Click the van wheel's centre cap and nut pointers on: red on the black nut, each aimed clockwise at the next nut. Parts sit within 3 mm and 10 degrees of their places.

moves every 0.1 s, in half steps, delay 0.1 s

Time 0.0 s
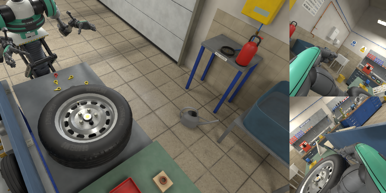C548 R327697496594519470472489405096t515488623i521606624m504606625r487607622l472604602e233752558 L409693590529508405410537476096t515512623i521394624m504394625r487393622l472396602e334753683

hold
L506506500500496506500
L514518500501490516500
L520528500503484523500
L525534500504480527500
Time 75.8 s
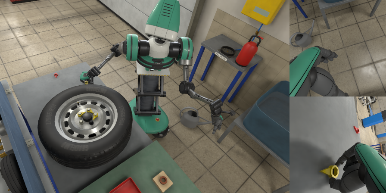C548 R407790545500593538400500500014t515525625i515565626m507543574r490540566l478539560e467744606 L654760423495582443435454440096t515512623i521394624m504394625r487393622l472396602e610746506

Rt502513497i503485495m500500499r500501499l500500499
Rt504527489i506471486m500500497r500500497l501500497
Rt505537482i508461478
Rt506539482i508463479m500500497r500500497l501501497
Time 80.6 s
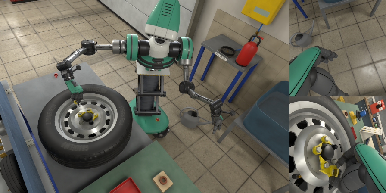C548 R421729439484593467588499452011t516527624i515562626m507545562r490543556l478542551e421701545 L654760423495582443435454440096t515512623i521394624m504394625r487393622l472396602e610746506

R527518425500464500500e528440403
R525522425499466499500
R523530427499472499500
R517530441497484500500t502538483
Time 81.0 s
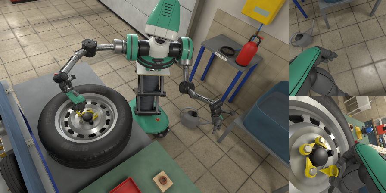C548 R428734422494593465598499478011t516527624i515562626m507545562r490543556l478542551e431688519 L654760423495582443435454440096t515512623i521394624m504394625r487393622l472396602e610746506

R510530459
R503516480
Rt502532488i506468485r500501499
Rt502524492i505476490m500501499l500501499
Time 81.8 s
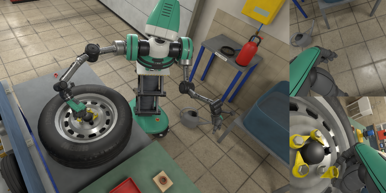C548 R429738416494593463598499481013t511526624i517562626m507546562r490544555l478543550e435689513 L654760423495582443435454440096t515512623i521394624m504394625r487393622l472396602e610746506

R499500501497512494500
R499500501496518490500
R499500501493524487500
R500502503492528486500
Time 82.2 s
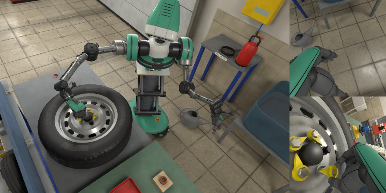C548 R429738416495592462596493471013t517525624i517561626m507545562r490544555l477542550e433689516 L654760423495582443435454440096t515512623i521394624m504394625r487393622l472396602e610746506

R500502503492530486500t501524493i502479492r500499500
R499502501492528486500t501522494i502481493
R499502501493526487500
R499502501494522489500
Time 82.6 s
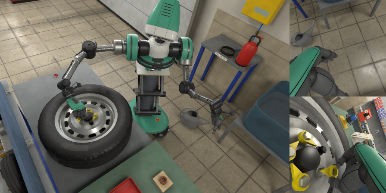C548 R429739416496591458586482452013t516526625i515562626m507545562r490543555l477542550e427692525 L654760423495582443435454440096t515512623i521394624m504394625r487393622l472396602e610746506

R500500503494518491500
R500500503497512494500
hold
hold
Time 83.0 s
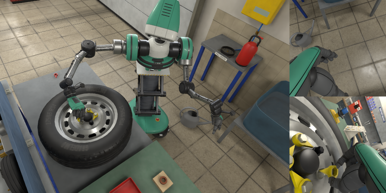C548 R429739416496590456579476443013t516526625i515562626m507545562r490543555l477542550e425694530 L654760423495582443435454440096t515512623i521394624m504394625r487393622l472396602e610746506

hold
hold
R500500500501490504500t500520494i503482493
R503500500503482509500t500519495i503483494
R503500500504474513500t500518495
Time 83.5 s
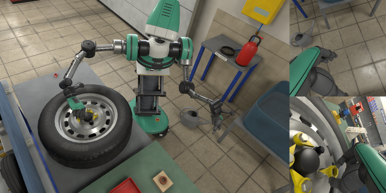C548 R429739416496590456582477447013t516526624i515562626m507545562r490543555l477542550e425693529 L654760423495582443435454440096t515512623i521394624m504394625r487393622l472396602e610746506

R503502500506470517500t501517495i503484494
R503502500507468518500
R504502501507468518500t501517496i502484495
R504500501506468517500t501516496
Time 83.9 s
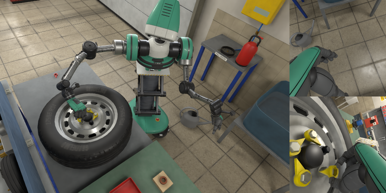C548 R430740416495591459593490466013t515526624i516562625m507545562r490543555l477542550e429691522 L654760423495582443435454440096t515512623i521394624m504394625r487393622l472396602e610746506

R503500500506470514500
R503500500506476511500
R503500500504484510500
R501500501503492506500
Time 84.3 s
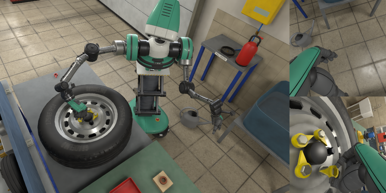C548 R430740416494592461599500485013t515526624i515562626m507545562r490543555l477542550e433689514 L654760423495582443435454440096t515512623i521394624m504394625r487393622l472396602e610746506

hold
hold
hold
R501500499499502499500
R501502499500502497500
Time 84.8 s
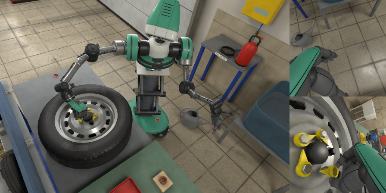C548 R430740417493592461599502487013t515526624i515562626m507545562r490543555l477542550e434689513 L654760423495582443435454440096t515512623i521394624m504394625r487393622l472396602e610746506

R500504500501502496500
R501506501500502497500
R501508501
R499508501
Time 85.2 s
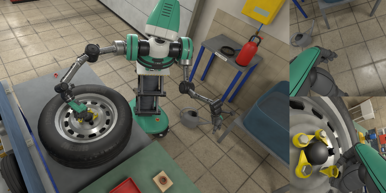C548 R431741416495592462599500486013t515526624i515562626m507545562r490543555l477542550e434690513 L654760423495582443435454440096t515512623i521394624m504394625r487393622l472396602e610746506

R499512501
R500516500
R500518500
R500520500
